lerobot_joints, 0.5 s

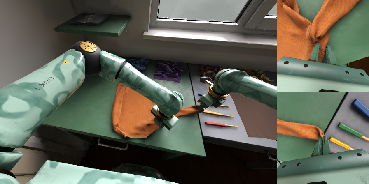R joints 79 57 -80 108 107 -102 44, 480 -287 805, 0 0 -100, 61 -79 0, 3. L joints 102 -5 -115 97 107 -77 83, 375 -75 775, 1 -1 -100, -67 -74 0, 21. Torso joints 241. Base. Head 8 52. Camera 183 10 1267, 61 8 -79, 14 -99 0
{"right_j1.pos": 79.4, "right_j2.pos": 57.5, "right_j3.pos": -80.4, "right_j4.pos": 108.0, "right_j5.pos": 106.9, "right_j6.pos": -101.5, "right_j7.pos": 44.1, "right_grip.pos": 3, "left_j1.pos": 102.2, "left_j2.pos": -5.4, "left_j3.pos": -115.1, "left_j4.pos": 97.0, "left_j5.pos": 107.4, "left_j6.pos": -76.6, "left_j7.pos": 83.1, "left_grip.pos": 19, "t1.pos": 240.7, "forward.pos": 0.0, "left.pos": 0.0, "turn_left.pos": 0.0, "pan.pos": 7.9, "tilt.pos": 52.1}

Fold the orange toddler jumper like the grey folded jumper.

{"right_j1.pos": 79.4, "right_j2.pos": 57.5, "right_j3.pos": -80.4, "right_j4.pos": 107.9, "right_j5.pos": 106.9, "right_j6.pos": -101.6, "right_j7.pos": 44.0, "right_grip.pos": 6, "left_j1.pos": 101.9, "left_j2.pos": -5.6, "left_j3.pos": -115.3, "left_j4.pos": 96.6, "left_j5.pos": 107.5, "left_j6.pos": -76.6, "left_j7.pos": 82.9, "left_grip.pos": 14, "t1.pos": 240.6, "forward.pos": 0.2, "left.pos": 0.0, "turn_left.pos": 0.0, "pan.pos": 7.9, "tilt.pos": 51.9}
